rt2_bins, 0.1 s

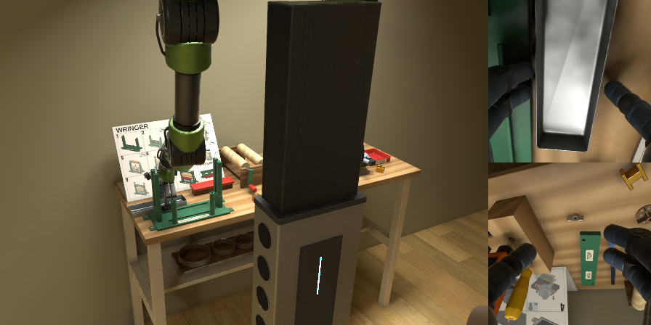R 422 -400 181, 31 -16 -94, 15 98 -12, 60, tips 0 -39 145, 12 38 146, -12 38 146. L 578 158 26, -2 8 -100, 100 1 -2, 65, tips 0 41 145, 12 -40 146, -12 -42 146. Base. Camera -883 571 840, 82 -42 -40, -45 -89 1

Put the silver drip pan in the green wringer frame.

0 128 128 128 128 128 128 133 128 128 128 128 128 128 128 128 128 128 128 128 128 128 128 173 128 129 128 128 127 128 128 128 128 128 128 128
